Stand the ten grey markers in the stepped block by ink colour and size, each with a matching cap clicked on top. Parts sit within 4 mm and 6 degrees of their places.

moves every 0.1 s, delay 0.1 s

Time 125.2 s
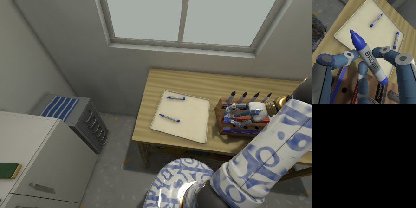C552 R591645338426565518519494598023t500482646i522512647m486506645e586553293

R513501500490513511500
R512501500490512511500
R512500499490512511500
R513500499490512512500
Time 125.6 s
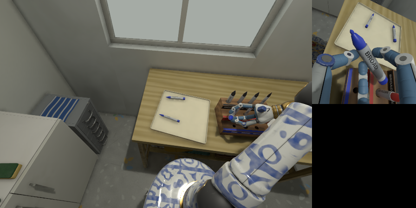C552 R597645338420555523536513592023t500482646i522512647m486506645e592559294

R513501499490512512500
R513501500491513512500
R513501499491513512500
R512500499491513512500
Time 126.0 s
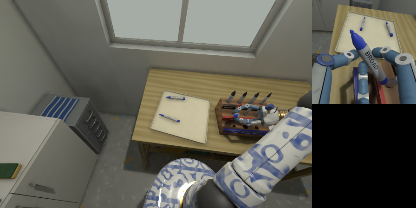C552 R602644338416544531548532582023t500482646i522512647m486506645e598565294

R512501499491513512500
R512500499492513512500
R513501499492513512500
R513501499492513512500
